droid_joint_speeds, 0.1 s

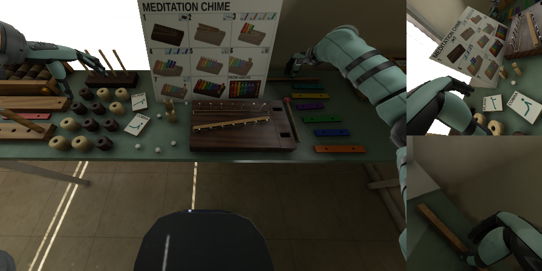R joints 75 59 -47 64 83 -67 38, 727 -351 814, 0 0 -100, 100 2 0, 23, tips 12 22 105, 18 57 106, 3 57 105. L joints 61 102 -30 118 123 -68 23, 500 299 963, 0 0 -100, -82 58 0, 81, tips 13 10 103, 18 -89 104, 3 -90 105. Torso joints 132. Base. Head 1 45. Camera 216 1 1218, 48 1 -88, 1 -100 0

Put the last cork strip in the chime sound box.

[-0.08, -0.08, -0.01, -0.09, -0.10, 0.15, -0.07, 0.71, 0.000, 0.000, 0.000, 0.000, 0.000, 0.000, 0.000, 0.000, 0.000, 0.01, -0.01, 0.00, 0.00, 0.00, -0.01, 0.01, 0.00, 0.000, 0.000, 0.000, 0.000, 0.000, 0.000, 0.000, 0.000, 0.000, 0.000, 0.000, 0.000, 0.00, 0.00, 0.00]
